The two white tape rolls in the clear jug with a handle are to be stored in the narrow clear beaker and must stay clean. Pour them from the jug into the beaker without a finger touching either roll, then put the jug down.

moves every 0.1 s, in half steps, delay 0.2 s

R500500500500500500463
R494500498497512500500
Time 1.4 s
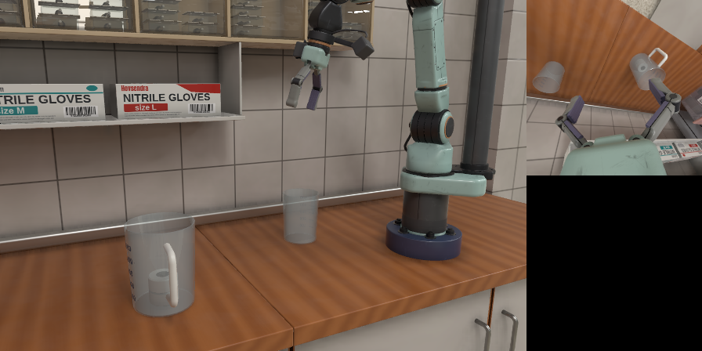C512 R513510440474597501458490410092e578453481

R484502498493530503500
R469506495488554506500
R459508492484576508500
R450512491479592509500
R444518492475600511500
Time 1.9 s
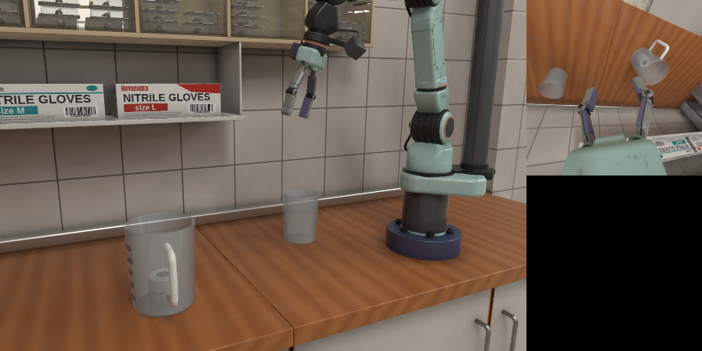C512 R510511439473596502443486419055e577454480

R441522492473604513500
R441524492472606514500
R440528494472606514500
R440530494469606515500
R439532495468604517500
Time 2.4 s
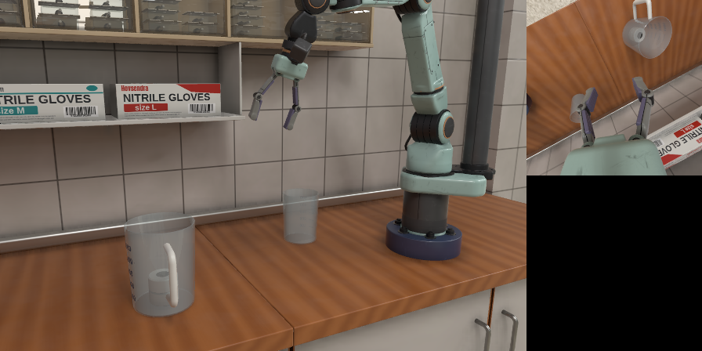C512 R499514438468595506407470477055e569457474

R438534497467604518500
R437536499467604518500
R438540500466604520500
R438542500465604521500
R438544500465604521500
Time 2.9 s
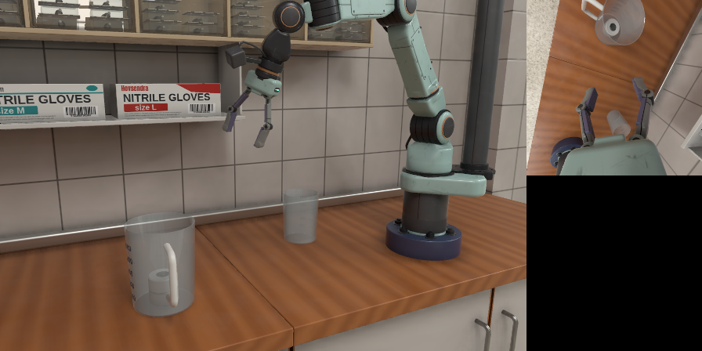C512 R487521437463592511421463549055e560463469

R439546503464602523500e442554481
R439548503464602523500
R438550504462602525500
R438554504461600526500
R438564507461598526500
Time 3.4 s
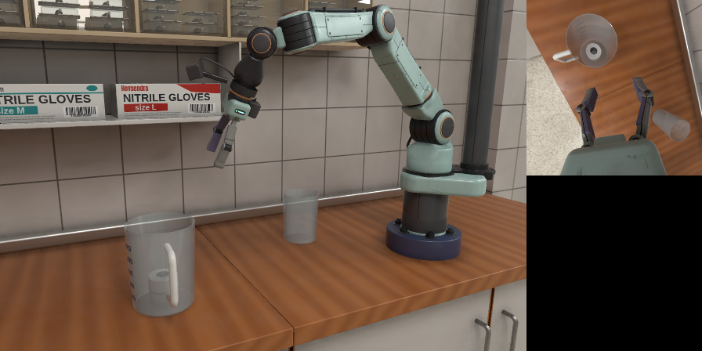C512 R475530437459590516479473594055e549473464

R440578508463594527500
R451584506468578524500
R465584504477556518500
R480564503486532509500
R492540501494516505500
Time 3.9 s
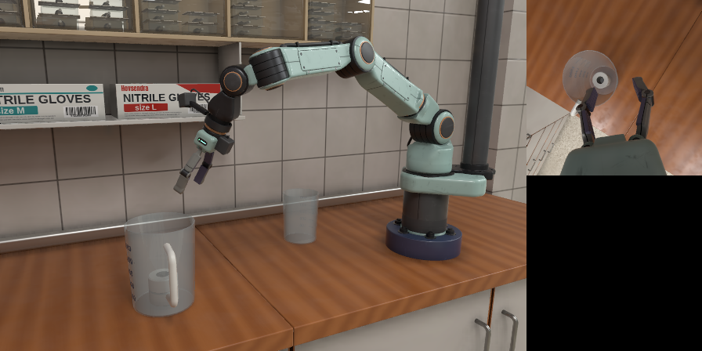C512 R464544438456587522542499591055e539488460

R497518500
hold
hold
hold
R496522502500502500500
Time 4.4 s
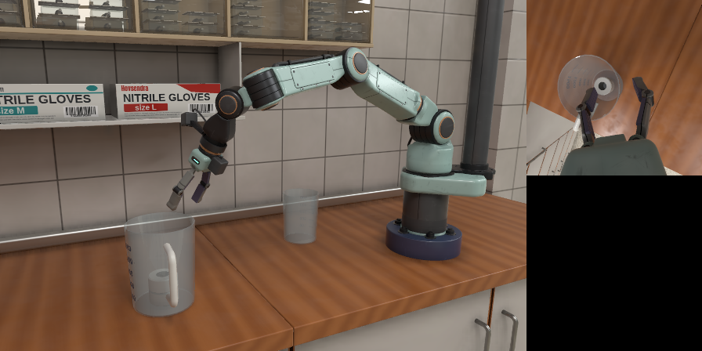C512 R462550439455586523551504586055e536493459

R494542505498506499484
R490556507
R489556509
R489548509500502500500
R493536507
R495522504
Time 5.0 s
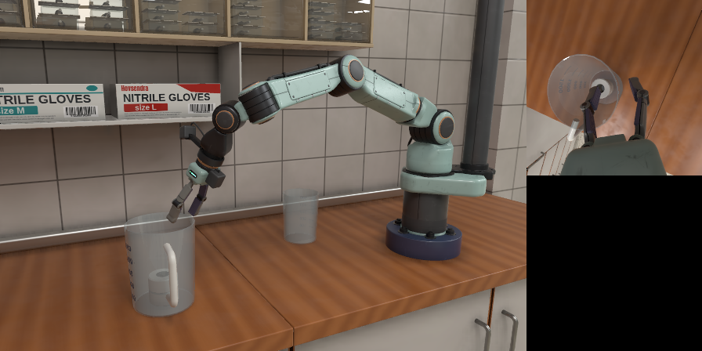C512 R460559440456587523553504584039e534498460

hold
hold
R500502500500500500461
hold
R500500500
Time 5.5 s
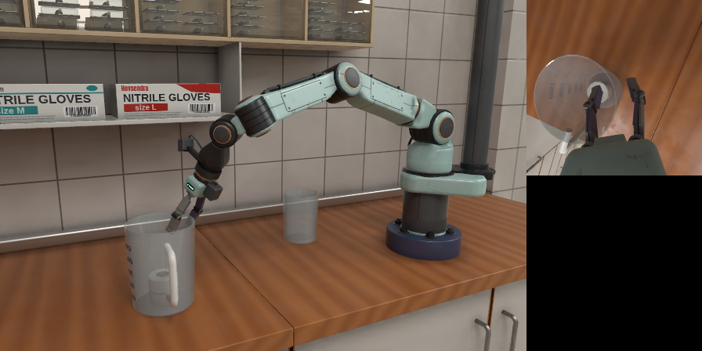C512 R459562441456587524554504584039e533499460

hold
hold
hold
hold
R500492500
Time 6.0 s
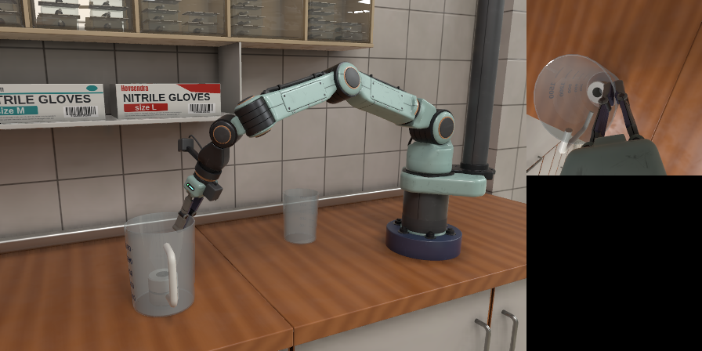C512 R459562441456587524554504584002e533499460

R500482500
R500464500
R498452499
R498444499
R500446500
R500460500
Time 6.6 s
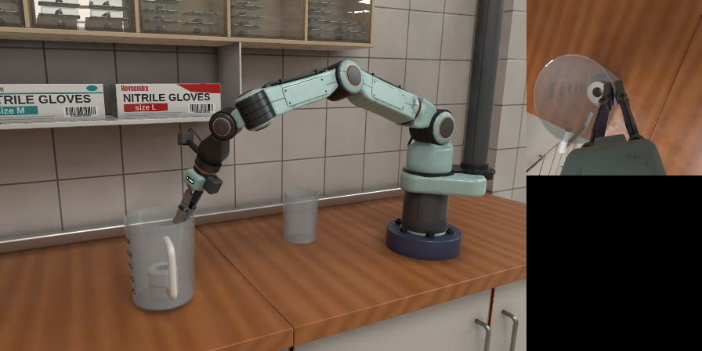C512 R459558441456587524554504584002e534498459

hold
hold
hold
hold
R499476494
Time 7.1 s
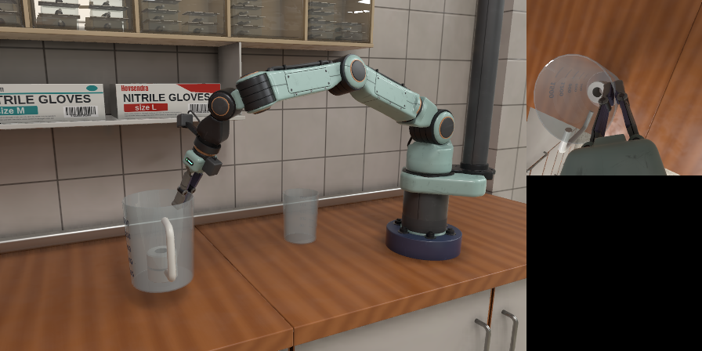C512 R459551441456587524554504584002e535496459

R503452492
R517422497
R533400509500500500500
R550386524505500496500e535426516
R562384537511500495500
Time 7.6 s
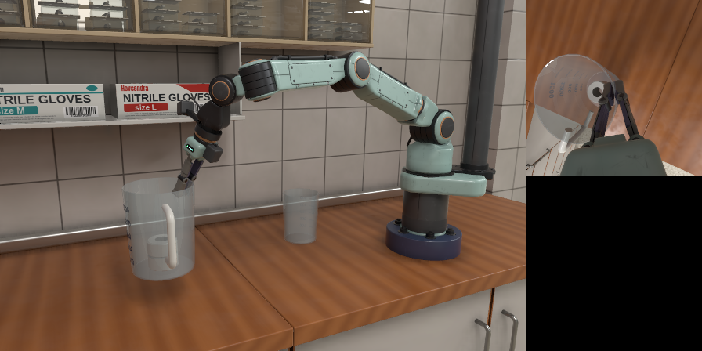C512 R461543440456587524554504584002e537494457

R573390553517498490500
R581402566525496486500e565416515
R586418582530496482500e571420514
R590432595534496480500e575426515
R591448606536498477500e574436514
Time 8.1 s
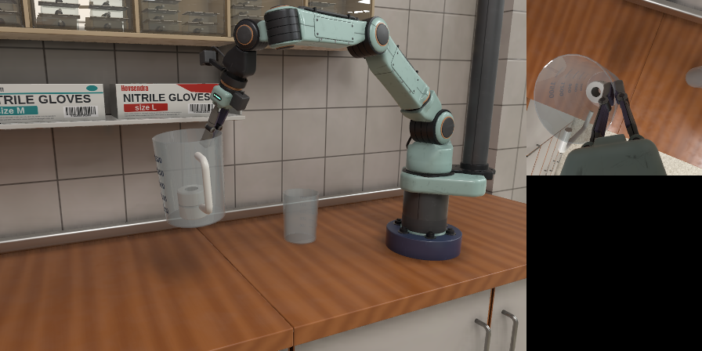C512 R475521450461586534551490585002e548475461

R592460611540498475500e573444511
R592470616543498474500e566454511
R590476617543498474500e565460510
R586482619543498474500e561464512
R588486621542498476500e558468515
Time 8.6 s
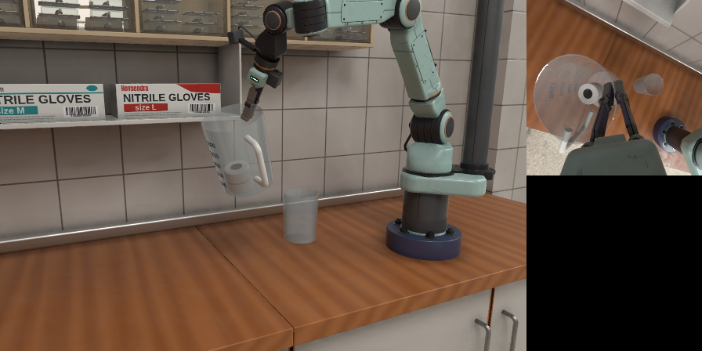C512 R491513469472580553546463580002e560466464

R587490622542498476500e552470523
R587494622542498476500e550472524
R582502621542500476500
R579510616541500478500
R568516601537500480500
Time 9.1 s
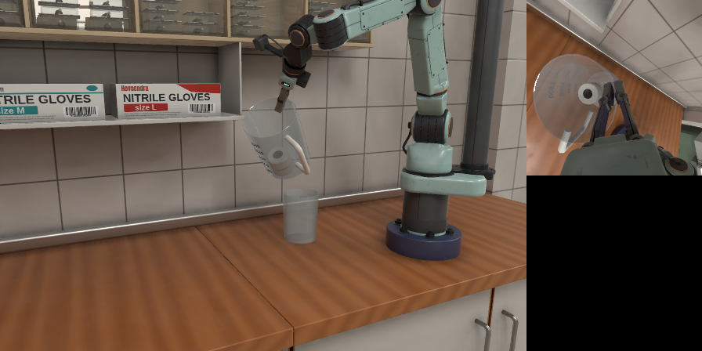C512 R508510493483565574537435566002e571459467

R555518582532500483500
R536514553521500488500
hold
hold
hold
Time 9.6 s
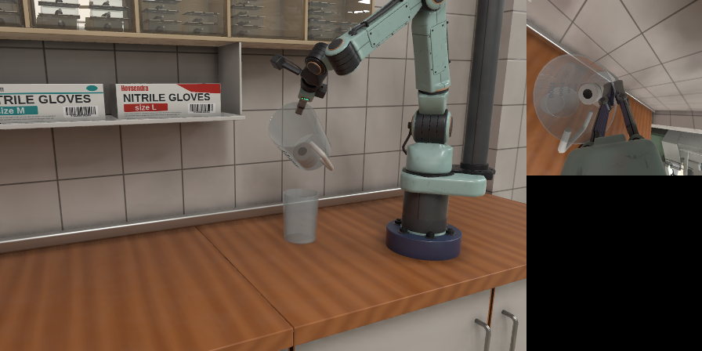C512 R520513509490550586528418550002e575456471

hold
hold
R509510514508500496500
R520522530516502492500
R532540545526506484500
R538556550531510478500
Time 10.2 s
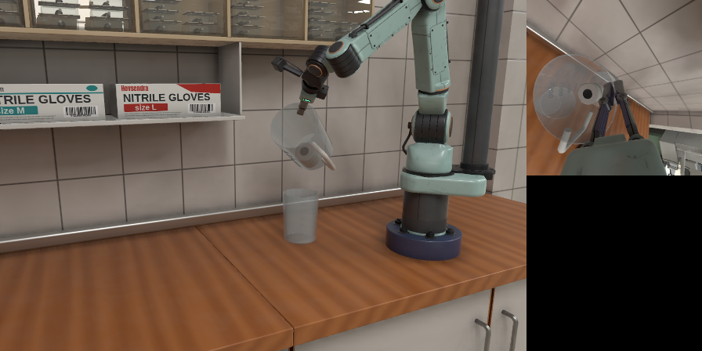C512 R521514511491547588527417548002e575457471

R538570547536512474500
R535578540537512473500
R524580525538510471500
R512572511538508471500
R497554490541506471500
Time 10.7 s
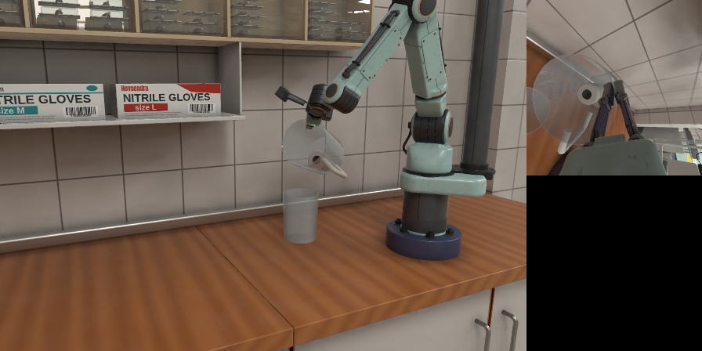C512 R527525519501530595517406529002e566464461

R485536477540504472500
R481520469538502475500
R481512469532500479500
R483506473526500482500
R485504479522500484500e501564464
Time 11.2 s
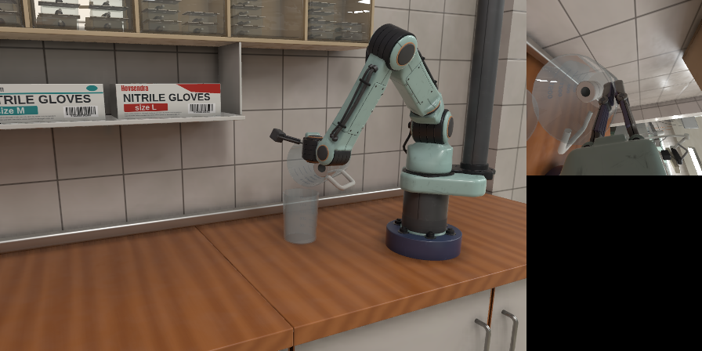C512 R526535518508502600499400502002e553486446

R487502483517500487500e506556467
R489502487514500491500e510550470
R491502489513498492500
R493502490513498492500
R494502491511500491500
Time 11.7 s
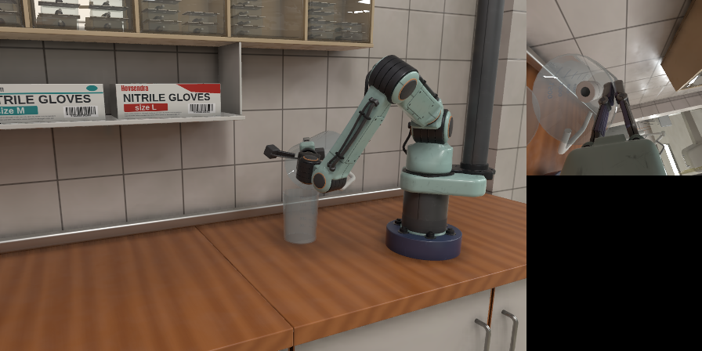C512 R524536514508487599489401488002e553499438

R494502491510500493500e507536483
R494502491510500493500e511540481
R493502490510500493500e514542481
R493504490510500493500
R493504490512500494500
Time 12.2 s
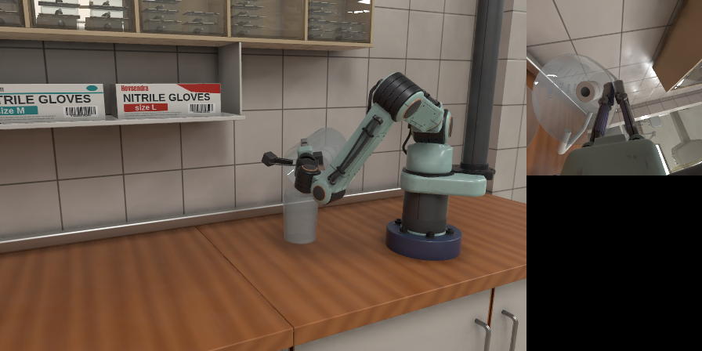C512 R522537512506479597483403480002e554508434

R494504491512500494500
R494504491512500494500
R494504491510500493500
R494504491511500491500
R493504490511500491500
